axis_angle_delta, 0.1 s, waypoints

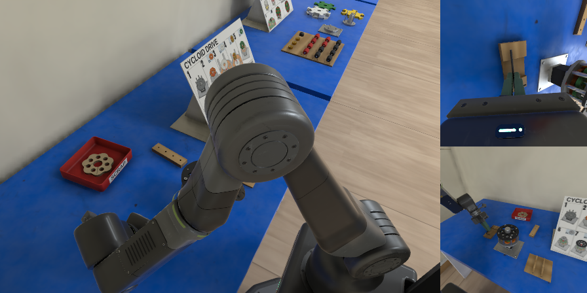R 490 151 32, 1 -50 -86, 1 -86 50, 3. Base. Camera 220 444 736, 27 -67 -69, -89 -45 9

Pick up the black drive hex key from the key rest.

position: 0.0 0.0 0.7; rotation: -0.03 0.99 -0.14 0.4; gripper: 0.0
base: 0.0 0.0 0.0
